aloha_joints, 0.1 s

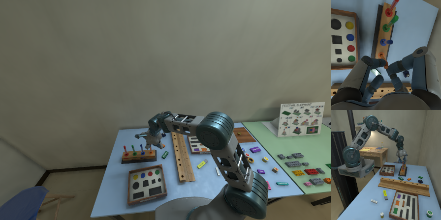R joints 61 -108 32 90 -1 41 79, 487 221 924, 19 21 -96, 84 -54 5, 8, tips 0 -14 157, 21 0 124, 0 14 158, -21 0 125. Torso joints 584. Base. Camera 26 156 1570, 79 -6 -61, -8 -100 0
[1.073, -1.879, 0.565, 1.574, -0.010, 0.714, 1.378, 0.05, 0.000, -0.014, 0.157, 0.021, 0.000, 0.124, 0.000, 0.014, 0.158, -0.021, 0.000, 0.125, 0.584, 0.000, 0.000, 0.000]

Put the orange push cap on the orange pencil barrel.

[1.106, -1.904, 0.556, 1.608, -0.019, 0.650, 1.376, 0.00, 0.000, -0.010, 0.155, 0.021, 0.000, 0.125, 0.000, 0.008, 0.156, -0.021, 0.000, 0.125, 0.584, 0.000, 0.000, 0.000]
